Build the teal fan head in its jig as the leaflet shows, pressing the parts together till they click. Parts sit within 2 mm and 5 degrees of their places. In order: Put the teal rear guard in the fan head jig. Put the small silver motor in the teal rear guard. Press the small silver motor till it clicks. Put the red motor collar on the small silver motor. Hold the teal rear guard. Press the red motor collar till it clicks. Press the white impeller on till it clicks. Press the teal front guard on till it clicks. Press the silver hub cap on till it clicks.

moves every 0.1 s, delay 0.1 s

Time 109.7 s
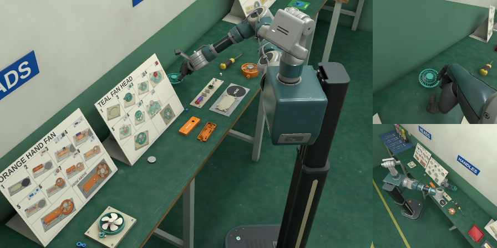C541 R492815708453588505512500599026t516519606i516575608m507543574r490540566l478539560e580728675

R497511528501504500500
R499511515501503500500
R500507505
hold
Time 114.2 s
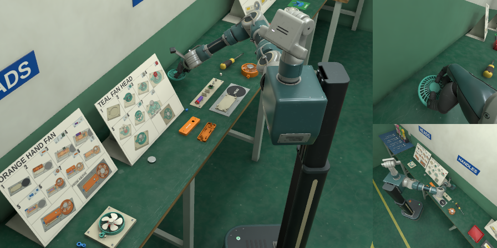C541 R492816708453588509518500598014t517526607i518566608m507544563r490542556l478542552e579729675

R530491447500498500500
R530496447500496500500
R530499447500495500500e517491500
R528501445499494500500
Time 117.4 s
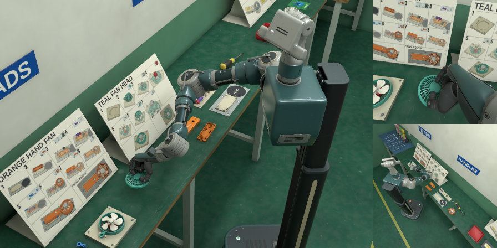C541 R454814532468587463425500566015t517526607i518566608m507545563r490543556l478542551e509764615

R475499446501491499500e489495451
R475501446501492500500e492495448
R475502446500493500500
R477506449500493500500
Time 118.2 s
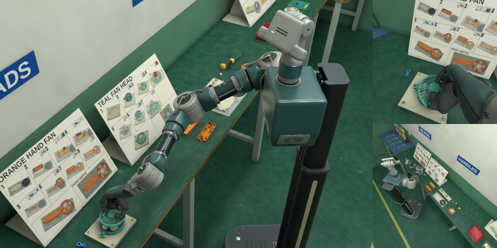C541 R435819493476588459414500551015t517526607i518566608m507545563r490543556l478542551e505762575

R500506500
hold
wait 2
R501500500
hold
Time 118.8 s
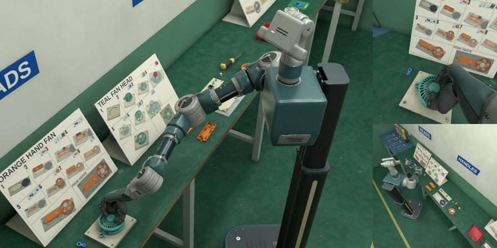C541 R435821493476588459414500551015t517526607i518566608m507545563r490543556l478542551e506763572

hold
hold
hold
hold
R501500501
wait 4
R501501501
R501503502
R501505502e500500499
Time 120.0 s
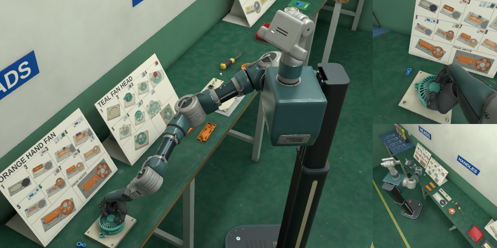C541 R435822493476588459414500551015t517526607i518566608m507545563r490543556l478542551e507763572

R501506501e500499497
R501505500
R501505500
R501507500
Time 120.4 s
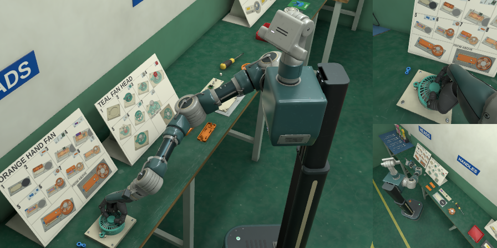C541 R434824493476588459414500551015t518526607i518565608m507545563r490543556l478542551e507763572

R502509500
R502511500
R502513500
R502514501
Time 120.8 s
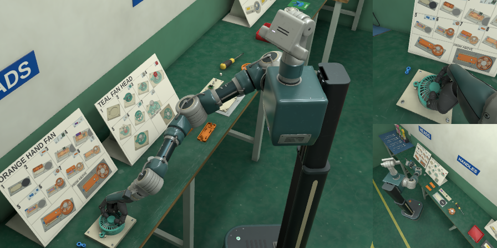C541 R435824493475588458414500551015t518526606i518566608m507545563r490543556l478542551e507764572

R502517501
R502518501
R500500499500500499500
hold
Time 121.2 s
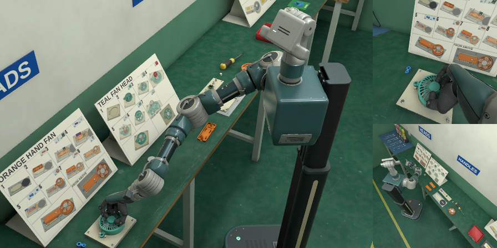C541 R435825493475587458414499550015t519526606i518566607m507545563r490543556l478542551e507764572

hold
hold
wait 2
R502501501501501499500t500505498i501493497
R502500501t500501500i500499500
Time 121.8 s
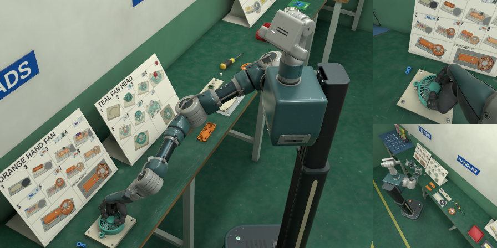C541 R434824493476587458414500550015t518526607i518566608m507545563r490543556l478542551e507764572

Rt500499500i500501500
R501499500t500498500i500502500
Rt500497500i500502500
Rt499497500i499503500
Rt498494500i499506500m500499503r500498502l500499502
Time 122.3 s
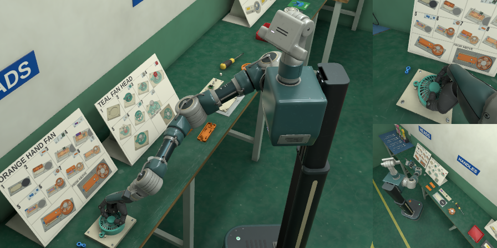C541 R434824493476588459414500551019t518523607i518568608m507545563r490543556l478542551e507764572

Rt499497500i499506500m500498507r500499504l500499503
Ri499505500m500498507r500497504l501497504
R501498501i500503500m500500506r500499506l501499505
R501492501m500500504r500500504
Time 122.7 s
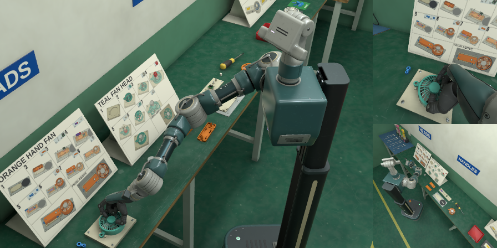C541 R435824493476588459414500551024t517519607i516574608m507543569r490541559l478540554e507764572

R502485503t499498500i500503500m500500503r500500504l500500503
R507479512500501500500t499497500
R512477524500503500500r500500502l500500502e491492531
R517480537499506501500e493495542
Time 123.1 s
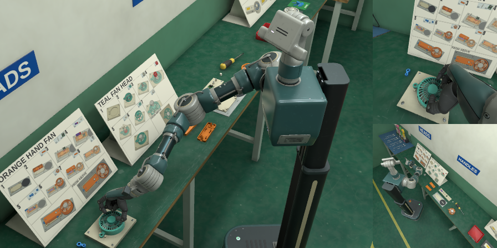C541 R436818497476588459415500552028t516517607i516577608m507543573r490540565l478539558e504762579

R520486545498509501500r500500501e497500547
R523493550497511502500m500500501e502506549
R523496551496512503500e506508548
R524499550496513503500e510509545
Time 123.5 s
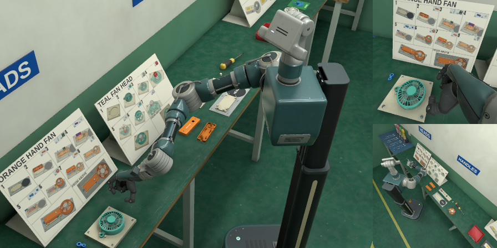C541 R444812515468586460422500562029t516517607i516578608m507543574r490540566l478539560e505763599

R524500550496513503500e512509542
R524501550498514502500e513508539
R523501550499514501500e514506536
R523500549501514499500e513504532
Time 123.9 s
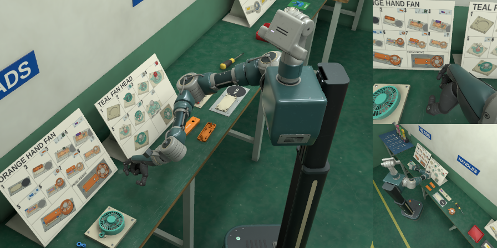C541 R453812536458583463435500576029t516517607i516578608m507543574r490540566l478539560e510766615

R523500549502514498500e513502530
R523502548503514496500e513501528
R522503549504513495500e514499528
R522505549503512495500e516498529
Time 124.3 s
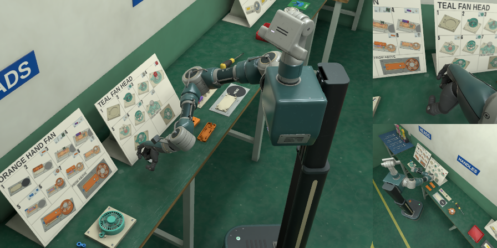C541 R462812556454585473450501587029t516517607i516578608m507543574r490540566l478539560e515766627

R522507547502511495500
R519511541502509497500
R515514532501507498500
R510515520501505499500
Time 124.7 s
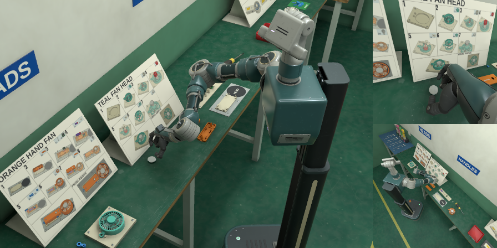C541 R470816575456588482463500593029t516517607i516578608m507543574r490540566l478539560e523767638

R505513510
R502508502501502500500
hold
hold
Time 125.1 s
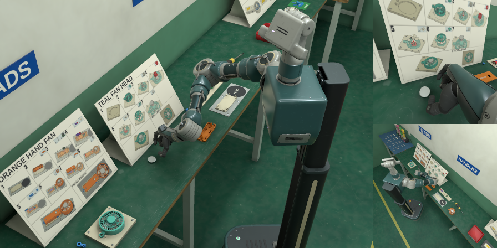C541 R471820579455588484467500594029t516517607i516578608m507543574r490540566l478539560e525768639

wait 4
R501500498
hold
hold
hold
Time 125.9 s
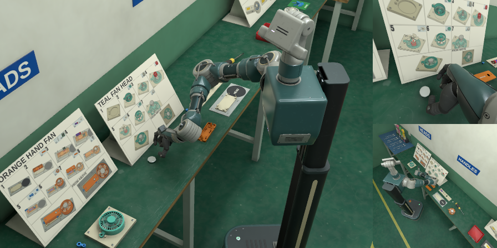C541 R471820579455588484467500594029t516517607i516578608m507543574r490540566l478539560e525768639

R498504498
R496509496e497500497
R493514494
R490517494
R490519494
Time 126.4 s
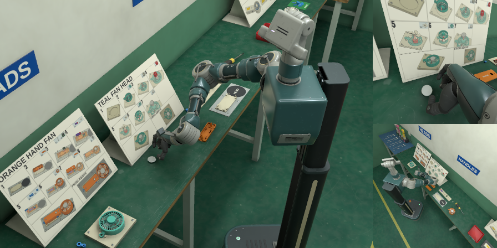C541 R469825577455588484467500594029t516517607i516578608m507543574r490540566l478539560e523770636

R491518495
R494514496
R496509497
R499504499
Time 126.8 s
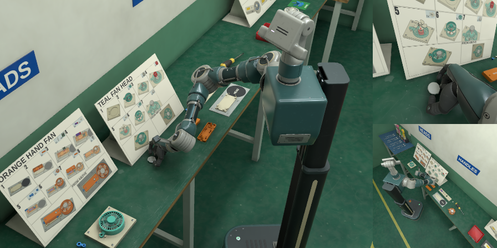C541 R465832575456588484467500594029t516517607i516578608m507543574r490540566l478539560e523773633

hold
hold
hold
Rt500507500i500494500
Rt501512500i501489500
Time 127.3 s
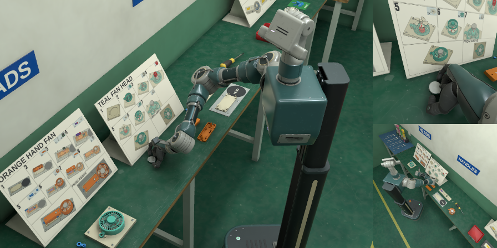C541 R465832575456588484467500594029t516517607i516577608m507543574r490540566l478539560e523773633

Rt501512499i501488500
Ri501495500
Rt500497499i501497498m500500499
Rt500503497i502491495m500500497r500500497l501500498
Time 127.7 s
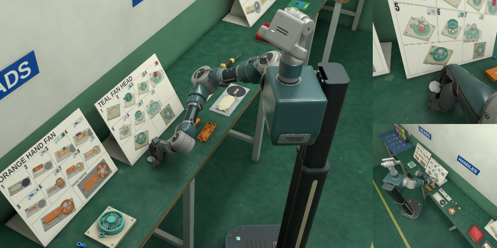C541 R465832575456588484467500594016t517525607i517570609m507543574r490540566l478539560e523773633

Rt500510495i502486492
Rt501514495i502487494m500500497r500500497l501500497
Rt501517494i503484494m500500497r500500497
R500500499m500500497r500500497l501500498
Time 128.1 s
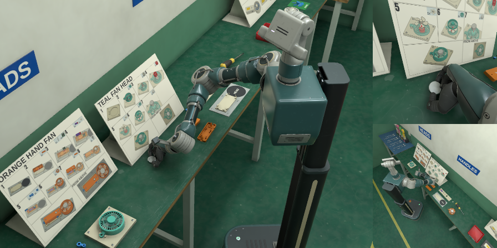C541 R465832575456588484467500594017t517523607i517568607m507543571r490540563l479539557e523773633

Ri503483493m500500497r500500497l500500498
Rm500500497r500500497l500500498
hold
R501495499i502483491m500500497r500501498l500501498
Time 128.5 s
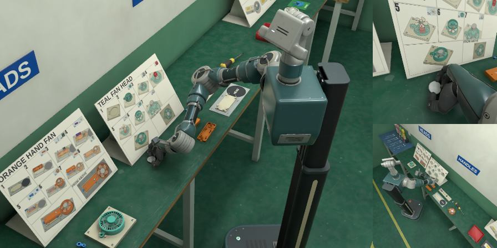C541 R465832575456588484467500594017t517524607i518568608m507543567r490540559l479539554e523773633

R500487499
R498476493500498500500e494489502
R495467484500495500500m500501498r499501498l500501498e489486498
R491465471499491501500e485487490
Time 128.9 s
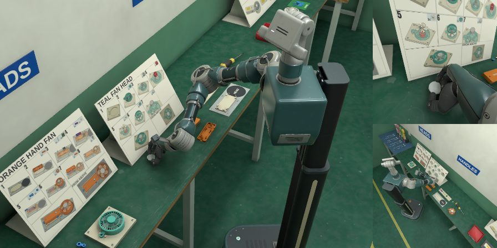C541 R464826574456588483465500594017t517524607i517568608m507543564r490541558l479541552e521769633

R486472459499488503500e482490482
R482480449498485504500m500501500r500502499e482494476
R481488446497484505500e484497474
R481493445496482505500e487498475
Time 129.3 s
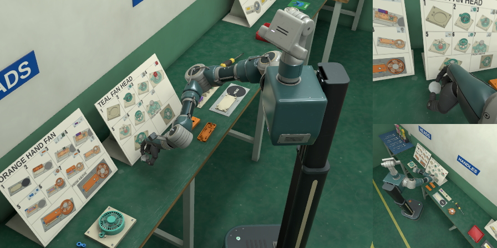C541 R458815557456586474449500586018t517524607i517568608m507545563r490543556l478541551e514766624

R481497445496481505500e488498475
R480498445498480503500e488497472
R480499444500480501500e487494469
R479499444502481499500e486491464
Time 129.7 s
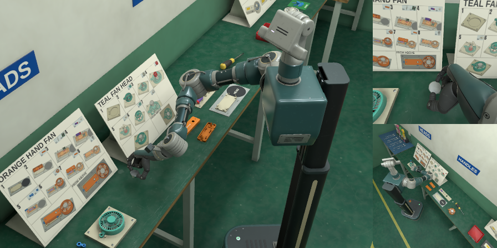C541 R449814534461583460428500570018t517524607i517568608m507545563r490543555l478541551e508765612

R479500443504481497500e486490459
R479501443505482497500e488490454
R479502443504483497500e491491450
R481504447503485498500e496493450
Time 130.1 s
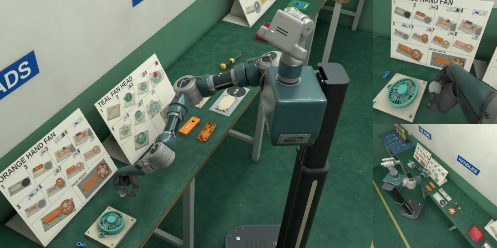C541 R442814514474586456414500552018t517524607i517568608m507545563r490543555l478541551e504762599

R484506453502488499500e500496453
R488509465501492500500e504501462
R493512480e504504473
R497511492
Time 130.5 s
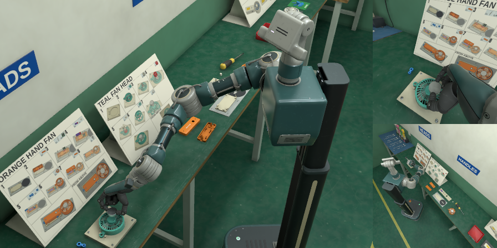C541 R435818494484588456406501535018t517524607i517568608m507545563r490543555l478541551e504760578

hold
hold
hold
hold
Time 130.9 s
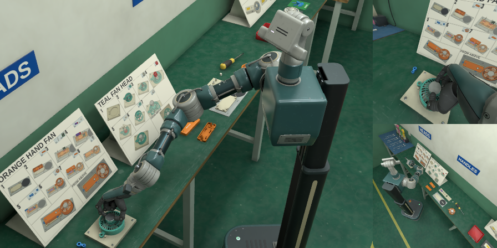C541 R434820493484588456406500535018t517524607i517568608m507545563r490543555l478541551e504761577

hold
R501500500
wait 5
R502500500
hold
hold
hold
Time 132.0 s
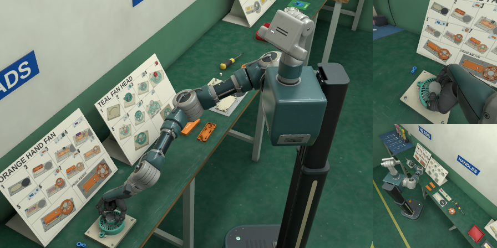C541 R434820493484588456406500535018t517524607i517568608m507545563r490543555l478541551e504761577

R500500501
R500502502
R500504502
R501505501
R501506500500499500500
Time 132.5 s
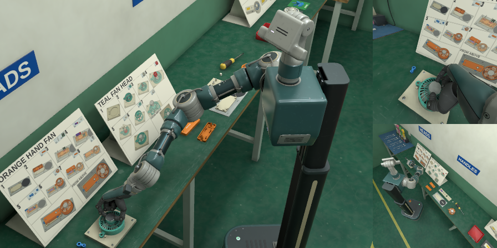C541 R434821493483588456406500535018t517524607i517568608m507545563r490543555l478541551e505762577

R501507499
R501509499
R501511499
R501512500
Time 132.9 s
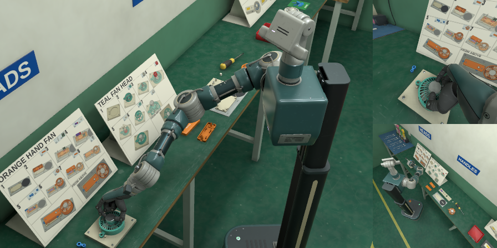C541 R434823493484588455406501534018t519524607i517568608m507545563r490543555l478541551e505763577

R501511500
R501508501
R501510501
R501513501
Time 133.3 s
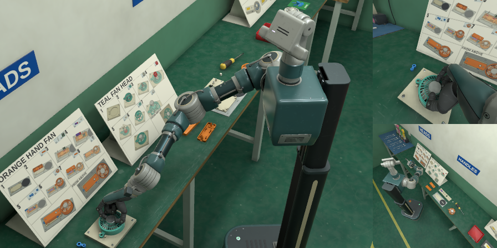C541 R434824493484588455406500534018t519523607i517568607m507545563r490543555l478541551e506763576

R502515501
R500500499500500500500
R500499500
hold
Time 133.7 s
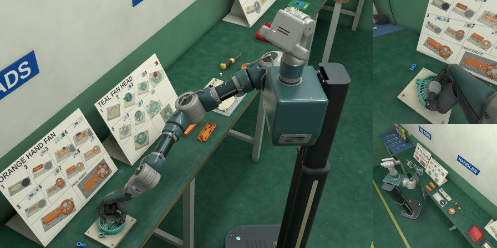C541 R434824493484588455406500534018t519523607i517567607m507545563r490543555l478541551e506764577

R501501500500501500500
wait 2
R500500501t500513495i503486494
Rt500505498i501495498
R500499500t500499500i500501500
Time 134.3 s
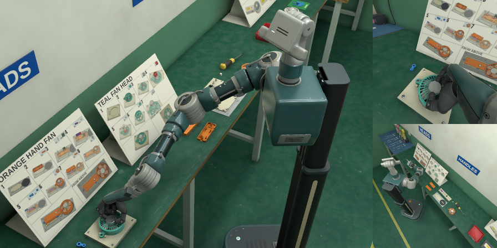C541 R434824493483588455406500535018t519523607i518567607m507545563r490543555l478541551e506764577

R500498500
Rt499498500i499502500
Rt499497500i499502500
Rt499495500i499506500m500500501r500499501l500500501
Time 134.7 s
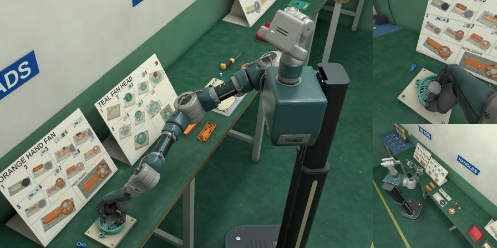C541 R434824493483588455406500535022t519521607i517570607m507545563r490543555l478541551e506764577

Rt497495499m500499505r500498504l500499503
Rt498498499m500500506r500497505l501497504
R502498500i500503500m500500506r500499506l501498505
R502492500t499494506i499508506m500500505
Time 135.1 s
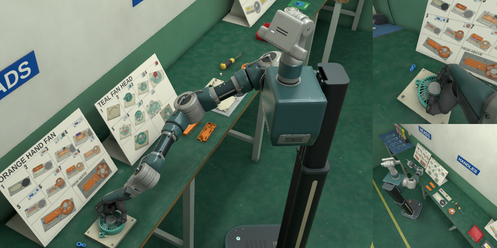C541 R434824493483588455406500535028t516517607i516575607m507545569r490540561l479539555e506764577

R502484500t499490513i499513515m500499505r500500502
R505474502t499490513i499509513r500500502l500500502
R510467506498500501500i500504506r500500502e492487520
R518463513496500501500t498498503r500500502l500500502e493489533
